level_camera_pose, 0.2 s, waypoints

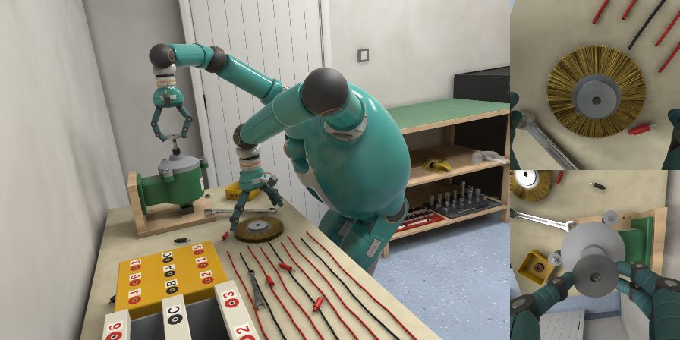R -280 206 1136, -3 100 -2, -97 -4 -24, 45, tips 0 -31 145, 12 32 146, -12 31 146. L -45 436 970, 0 100 0, -68 0 -73, 126, tips 0 93 134, 12 -92 135, -12 -92 135. Base. Camera 1282, -3 29 96, 99 12 0
R430551534497600498403496476045t500500500i500500500m500500500 L489609492500600500432500427126t500500500i500500500m500500500 B500500500

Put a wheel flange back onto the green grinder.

R430552534497600498403496476030t500516495i500486497m500487497 Li500499499
